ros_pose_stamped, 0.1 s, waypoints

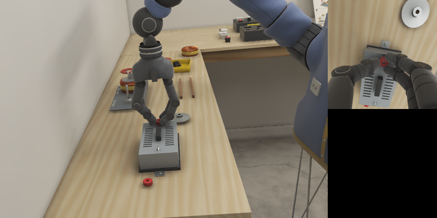R 662 8 74, 0 0 -100, -100 4 0, 8, tips 0 -16 176, 15 15 178, -15 13 177. Camera 746 914 494, -10 -91 -40, -98 15 -9
pose: {position: {x: 0.6618, y: 0.0083, z: 0.0739}, orientation: {x: -0.691, y: 0.723, z: 0.000, w: 0.000}}
gripper: {position: 0.0080}
thumb: {thumb_x: 0.0000, thumb_y: -0.0163, thumb_z: 0.1760}
index: {index_x: 0.0152, index_y: 0.0148, index_z: 0.1776}
middle: {middle_x: -0.0152, middle_y: 0.0135, middle_z: 0.1771}

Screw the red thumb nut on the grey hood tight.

pose: {position: {x: 0.6610, y: 0.0070, z: 0.0726}, orientation: {x: -0.518, y: 0.855, z: 0.003, w: -0.004}}
gripper: {position: 0.0000}
thumb: {thumb_x: 0.0000, thumb_y: -0.0091, thumb_z: 0.1729}
index: {index_x: 0.0152, index_y: 0.0078, index_z: 0.1750}
middle: {middle_x: -0.0152, middle_y: 0.0088, middle_z: 0.1748}
